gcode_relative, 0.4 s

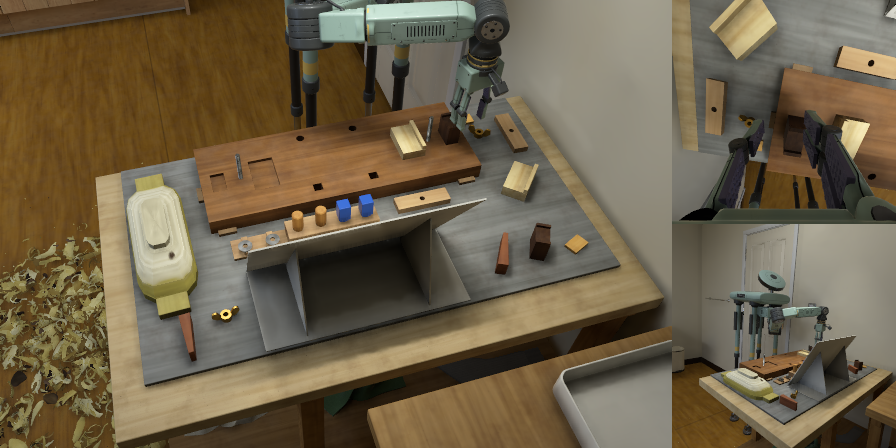R 616 102 141, 0 1 -100, 19 -98 -1, 50. Base. Camera 1602 -505 1120, -61 18 -78, 28 96 1

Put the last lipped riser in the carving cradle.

G91 G1 X75.7 Y54.2 Z-24.8 A-0.1 B-0.1 C22.4 S107.3
